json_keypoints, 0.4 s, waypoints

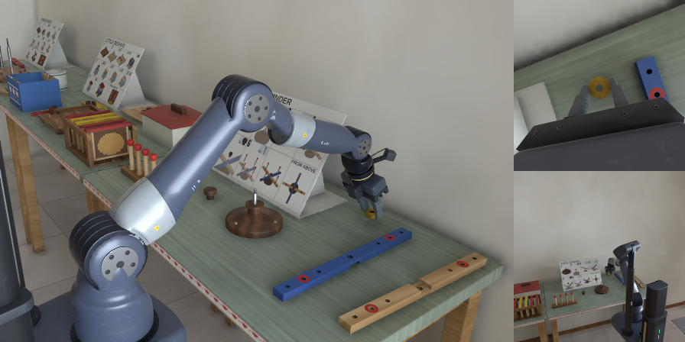R 731 -166 43, 43 -10 -90, -23 -97 0, 39. Base. Camera -358 -704 625, 70 60 -38, 66 -75 3
{"arm": {"points": [679.2, -153.9, 150.6, 737.3, -137.2, 42.8, 723.7, -194.6, 42.7]}, "base": [0.0, 0.0, 0.000]}

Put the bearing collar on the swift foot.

{"arm": {"points": [561.8, -66.4, 208.9, 614.8, -44.7, 100.8, 612.6, -92.4, 100.7]}, "base": [0.0, 0.1, 0.000]}
